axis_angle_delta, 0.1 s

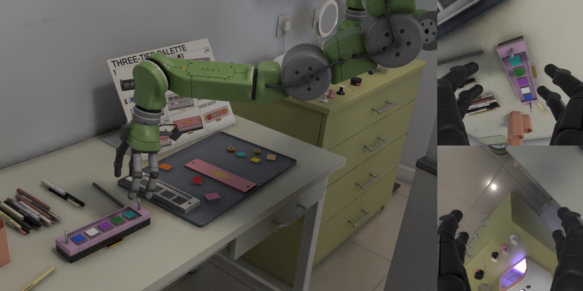R 436 -259 243, 0 0 -100, 60 80 0, 126, tips 18 -74 147, 18 74 147, -18 74 147, -18 -74 147. L 371 529 107, 4 21 -98, -98 20 0, 91, tips 18 55 147, 18 -52 147, -18 -49 146, -18 51 147. Base. Camera -503 1012 695, 69 -57 -44, -61 -79 6

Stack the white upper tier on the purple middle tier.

right position: 0.0 0.0 0.0; rotation: 0.96 -0.29 0.02 0.1
left position: 0.6 -1.7 -0.3; rotation: -0.20 0.05 -0.98 9.7; gripper: 7.4; thumb: 0.0 -0.8 0.0; index: 0.0 1.1 0.0; middle: 0.0 0.5 0.0; ring: 0.0 -1.1 0.0
